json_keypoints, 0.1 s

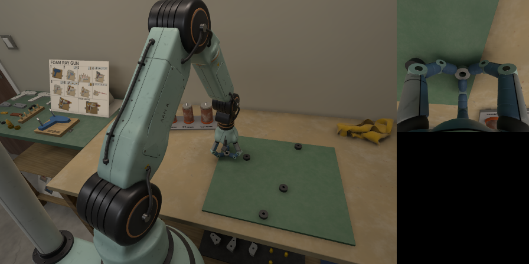R 445 -109 11, 0 0 -100, 38 92 0, 24, tips 0 -21 132, 17 10 132, -17 9 132. Base. Camera -204 -253 664, 73 29 -62, 30 -95 -9
{"arm": {"points": [444.4, -108.6, 130.9, 436.2, -129.1, 10.9, 453.0, -88.2, 10.9], "thumb": [0.0, -20.9, 131.7], "index": [17.3, 9.8, 131.9], "middle": [-17.1, 9.5, 132.1]}, "base": [0.0, 0.0, 0.000]}

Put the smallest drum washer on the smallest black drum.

{"arm": {"points": [444.2, -107.2, 144.9, 439.0, -120.8, 24.9, 450.1, -93.7, 24.9], "thumb": [0.0, -18.5, 130.7], "index": [14.0, 8.2, 129.4], "middle": [-13.7, 8.0, 129.5]}, "base": [-0.1, -0.2, 0.000]}
